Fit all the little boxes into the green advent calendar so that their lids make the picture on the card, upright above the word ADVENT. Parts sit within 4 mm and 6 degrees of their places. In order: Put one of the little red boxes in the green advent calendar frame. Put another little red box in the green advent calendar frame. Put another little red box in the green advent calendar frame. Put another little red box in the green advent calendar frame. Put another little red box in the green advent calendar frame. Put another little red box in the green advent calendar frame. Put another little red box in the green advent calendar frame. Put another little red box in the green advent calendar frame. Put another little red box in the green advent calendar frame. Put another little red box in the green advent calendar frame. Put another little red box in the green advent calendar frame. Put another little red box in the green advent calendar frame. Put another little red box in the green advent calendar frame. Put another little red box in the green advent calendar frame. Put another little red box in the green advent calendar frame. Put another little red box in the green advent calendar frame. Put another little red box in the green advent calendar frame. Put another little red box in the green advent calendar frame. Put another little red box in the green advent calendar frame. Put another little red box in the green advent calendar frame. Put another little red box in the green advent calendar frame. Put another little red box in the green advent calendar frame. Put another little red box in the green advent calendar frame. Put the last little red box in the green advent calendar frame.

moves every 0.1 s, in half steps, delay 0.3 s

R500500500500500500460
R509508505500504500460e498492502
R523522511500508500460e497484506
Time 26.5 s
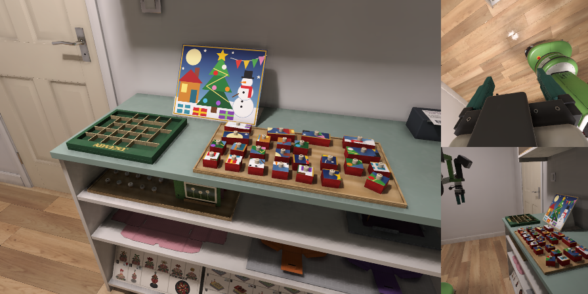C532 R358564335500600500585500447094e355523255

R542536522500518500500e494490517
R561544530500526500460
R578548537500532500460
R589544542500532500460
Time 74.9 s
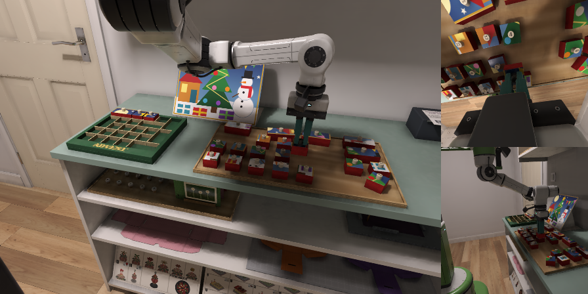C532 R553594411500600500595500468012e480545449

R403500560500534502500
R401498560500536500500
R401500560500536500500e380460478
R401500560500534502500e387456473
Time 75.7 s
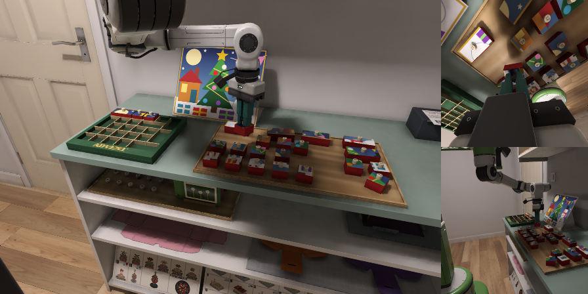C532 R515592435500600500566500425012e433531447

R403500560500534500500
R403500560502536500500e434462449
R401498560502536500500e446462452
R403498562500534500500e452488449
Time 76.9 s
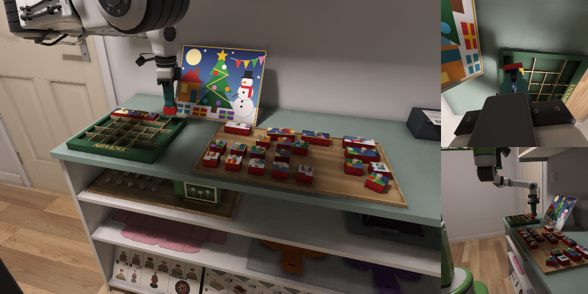C532 R454593473500600499494499400012e394518418

R494502503500510500500
hold
R500500500
hold
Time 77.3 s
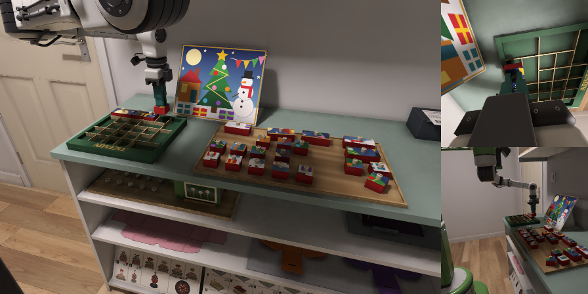C532 R447595477500600500474500403012e393518417

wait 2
R500510498
R500520498
R500526498
R500526500e504510503
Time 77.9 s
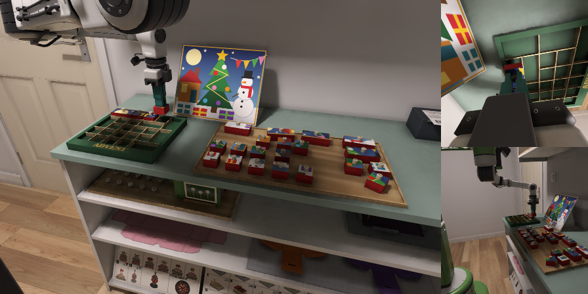C532 R446595477500600500473500404012e393518417

R500524500e504508503
R500522500e504508503
R502520498
R500516500
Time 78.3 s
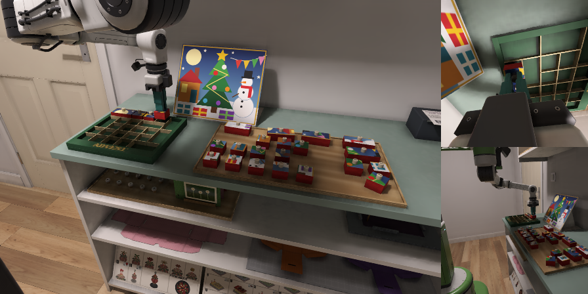C532 R446600477500600500473500404012e393521417

R500512500
R500508500
R500504500
hold
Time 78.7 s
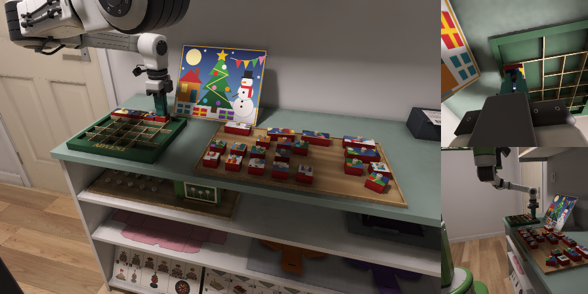C532 R447605477500600500473500404012e394522417

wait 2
R500500498500500500510
R500500498500500500507
hold
R500500500
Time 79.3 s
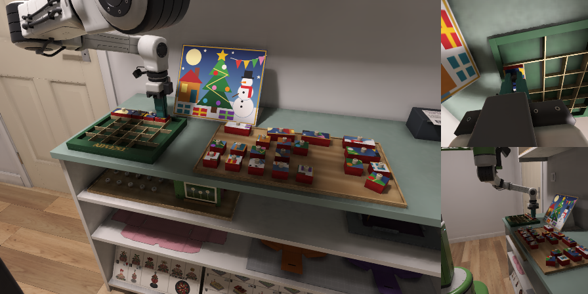C532 R446606477500600500473500404012e394523417

hold
hold
R500492500500498500511
R500478500500494500500
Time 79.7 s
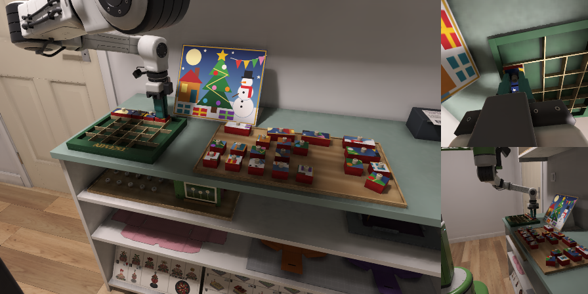C532 R446606477500600500473500404019e394523417

R508468497500486500500
R523466493500476500500
R546470490500472500500
R567478485500470500500
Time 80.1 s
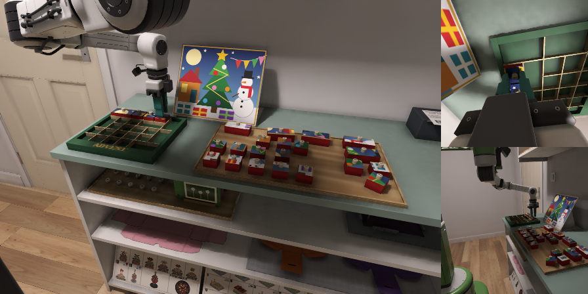C532 R447603477500600500476500403027e394522417

R587488479500470500500e531504540
R600496475498470500500e542508550
R604498473498470500500
R606500474500470500500
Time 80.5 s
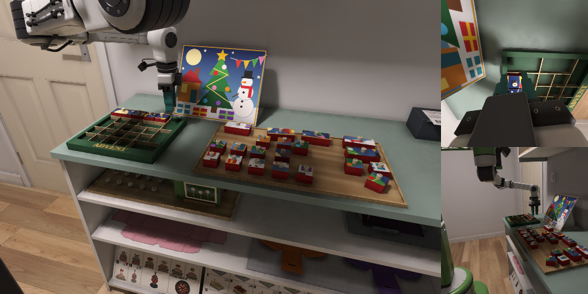C532 R458598474500600500497500400030e396521420

R606500474500470500500
R608500474500470500500
R606500474500470500500e572518552
R606500474500470500500
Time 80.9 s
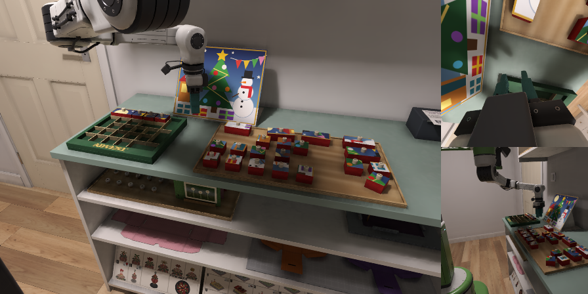C532 R480598468500600500519500402030e406524431

R606498476500470500500
R606498474500470500500
R606500474500470498500e590520536
R606500474500470498500e595516533
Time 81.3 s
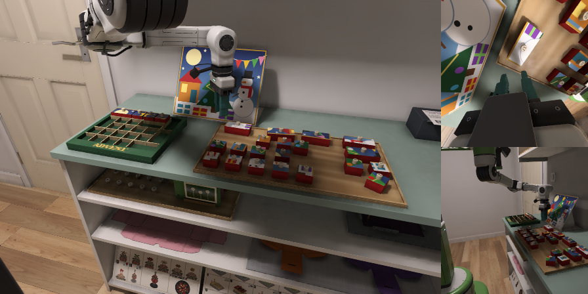C532 R503598463500600500540500408030e421529442

R606500474500470500500e599516527
R606500474500470500500e602516522
R606498476502470500500e603512516
R606498474502472498500e604510510
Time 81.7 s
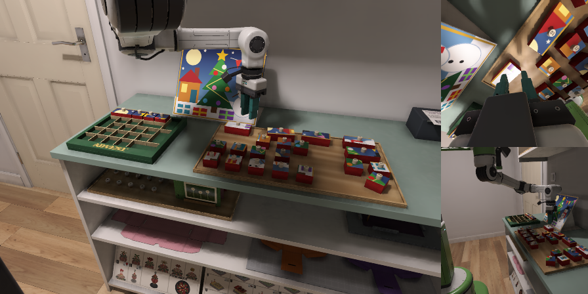C532 R526598457500600499559500420030e441534450

R606500474500472498500e604508504
R606504474500470500500e605506498
R602506475500470500500
R594510478500470498500
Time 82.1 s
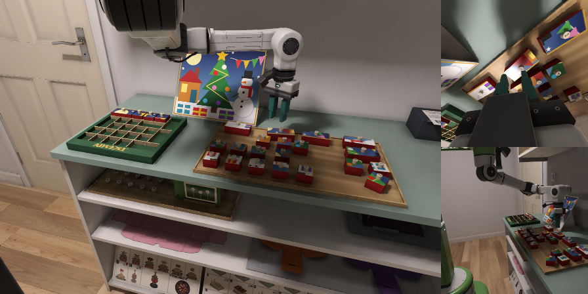C532 R549598452500600500575500434030e464536453

R577512482500470498500
R556512485502470498500
R538510491502474498500
R523508495500480500500
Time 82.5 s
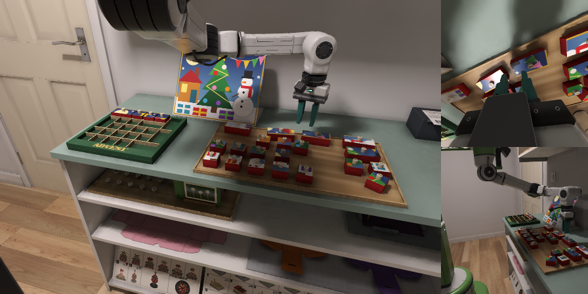C532 R570599446499600499588500453030e485538451

R510506497500488500500
hold
R500500500
hold
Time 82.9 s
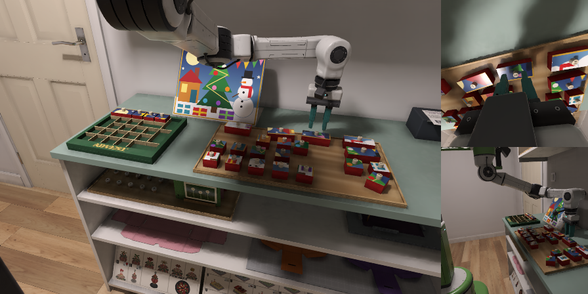C532 R577601445499600500595500469030e495540448

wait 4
R498498502
hold
hold
hold
R500514498e498500500
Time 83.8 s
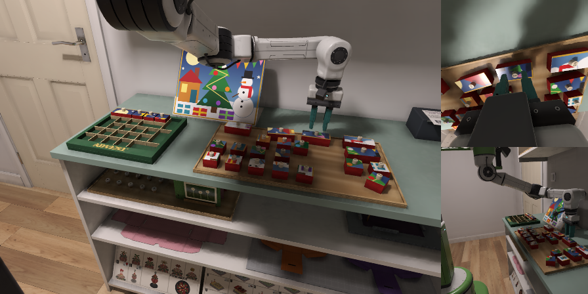C532 R577602445500600500595500470030e495540448

R499528496
R499526496
R498516498500500500470
R500508500
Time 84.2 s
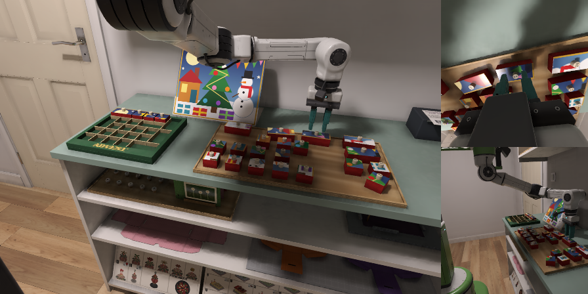C532 R577604445500600500595500470030e495540448

hold
hold
R500500498
hold
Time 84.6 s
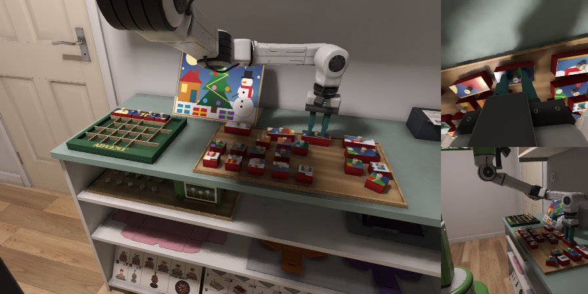C532 R577607444500600500595500470030e495542447

hold
hold
hold
R500484500
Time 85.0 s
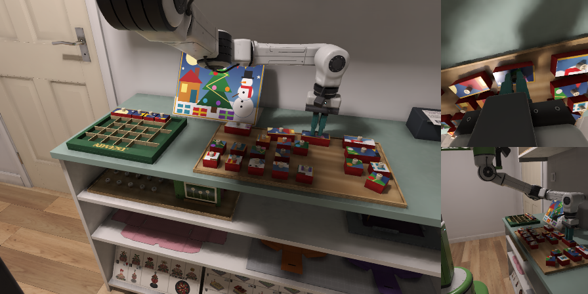C532 R577607444500600500595500470012e495542447

R500466500500498500500
R500450500500494500500
R498446500500488500500
R483450504500478500500
R467460506500472500500e468488514
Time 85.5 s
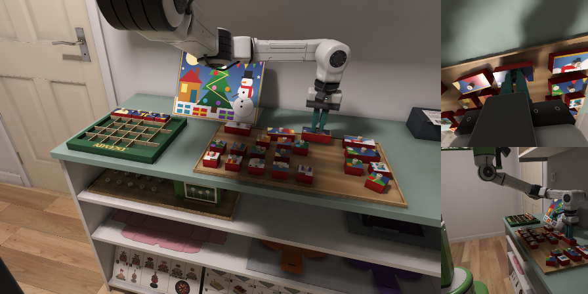C532 R577602444500600500596500471012e495541448

R442474510500468500500e444496515
R421486516500466500500e424510510
R405494520498466500500e406516506
R397498519498468502500e399516501
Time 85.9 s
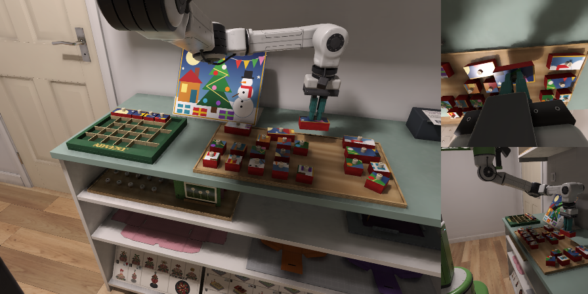C532 R572593445500600500599500487012e491538450

R392498520500468502500e396516494
R392500520500466502500e397516486
R390500520500466502500e396514480
R392500520500468502500e396514474
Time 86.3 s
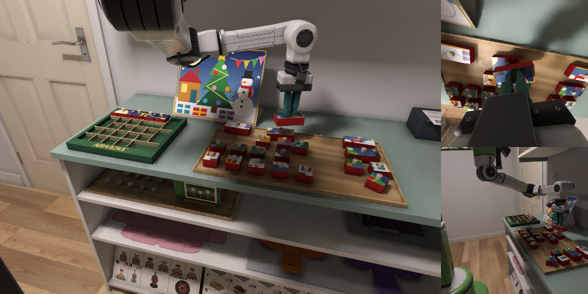C532 R552592449500600500599500512012e472540452

R392500522500468500500e396494476
R392498522500468500500e396480474
R390498520498468502500e400486465
R392500520498466502500e407496455
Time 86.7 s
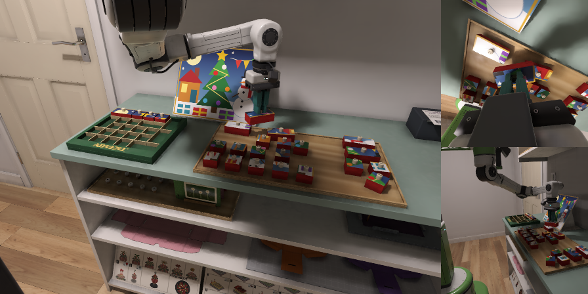C532 R528592454500600500593500536012e449544448

R392500520500466500500e412498448
R392498520500468500500e417496445
R392498522500468502500
R392500522500466502500
